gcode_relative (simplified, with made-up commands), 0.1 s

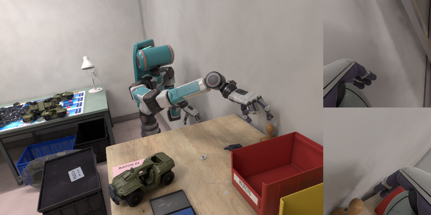R 836 -434 984, 42 -10 -90, 85 -30 43, 69, tips 15 6 122, 24 89 123, 6 90 123, -8 31 78, -18 32 71. L 382 -18 659, 0 0 -100, -100 0 0, 93, tips 15 10 122, 21 -103 119, 4 -105 123, -13 -106 119, -28 -102 98. Camera 911 -1238 1403, -48 77 -41, 87 48 -12

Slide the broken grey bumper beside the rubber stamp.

T1 G91 G1 X-7.4 Y-8.8 Z-3.3 A1.5 B2.2 C-2.5 S69.9
